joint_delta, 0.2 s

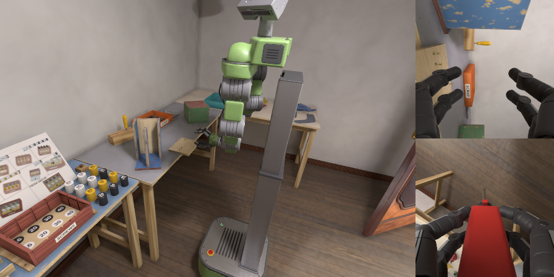R joints 64 -16 59 65 122 116 43, 208 -642 985, -20 -34 -92, 82 45 -35, 34, tips 19 -24 145, 18 27 146, -18 24 145, -18 -25 145. L joints -80 1 28 36 56 98 86, 394 -171 951, 100 1 0, 0 0 100, 65, tips 18 41 146, 18 -41 146, -18 -41 146, -18 41 147. Torso joints 830. Base. Camera -99 1016 1620, 29 -83 -47, -93 -36 5

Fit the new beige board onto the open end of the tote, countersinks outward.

R500500503503496508494485t499537480i500447466m500448465r500551466 L500494504510501499493501t500500500i500500500m500499500r500500499 T485 B500500500
